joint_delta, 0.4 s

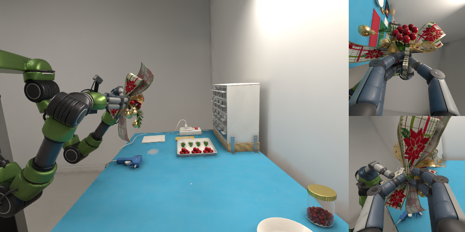R joints 10 28 116 -76 90 -107, 597 -80 317, 60 80 -8, 74 -59 -31, 4, tips 0 -9 142, 12 16 147, -12 7 144. L joints -7 17 121 96 -40 130, 579 -31 315, 41 -91 -3, 9 1 100, 1, tips 0 8 144, 12 -9 146, -12 -9 146. Torso joints 425. Camera 808 -790 364, -3 99 -17, 100 2 -6

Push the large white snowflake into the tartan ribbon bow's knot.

R500500500500500500496t500514493i500481492m500491496 L500500500501500499499t500470480i500525486m500526486
